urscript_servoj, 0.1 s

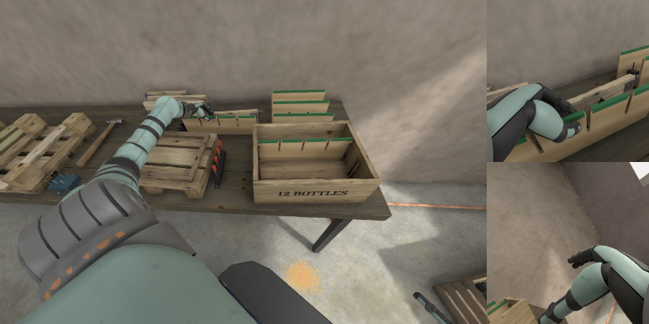R joints -33 12 -10 138 25 -5 57, 343 -190 949, 71 70 -12, 70 -66 27, 81, tips 13 -10 103, 18 89 104, 3 90 105. L joints 10 57 17 67 96 -55 25, 501 607 881, 39 -46 -80, -81 -58 -7, 10, tips 13 -29 104, 18 -52 105, 3 -52 105. Torso joints 249. Base. Head 40 46. Camera 113 54 1370, 44 45 -78, 64 -76 -8
servoj([-0.5694, 0.2107, -0.1807, 2.4136, 0.4423, -0.0880, 0.9967]) # right
rq_move(0) # right
set_thumb([0.013, -0.010, 0.103]) # right
set_index([0.018, 0.089, 0.104]) # right
set_middle([0.003, 0.090, 0.105]) # right
servoj([0.1784, 0.9944, 0.3050, 1.1700, 1.6764, -0.9627, 0.4326]) # left
rq_move(222) # left
set_thumb([0.013, -0.029, 0.104]) # left
set_index([0.018, -0.052, 0.105]) # left
set_middle([0.003, -0.052, 0.105]) # left
set_torso([0.249])
set_base([0.000, 0.000, 0.0000])
set_head([0.7005, 0.7990])

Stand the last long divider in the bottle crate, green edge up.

servoj([0.1559, 0.9791, 0.3184, 1.1959, 1.6611, -0.9332, 0.4132]) # left
rq_move(201) # left
set_thumb([0.012, -0.024, 0.105]) # left
set_index([0.018, -0.054, 0.105]) # left
set_middle([0.003, -0.054, 0.105]) # left
set_base([0.000, 0.000, 0.0001])
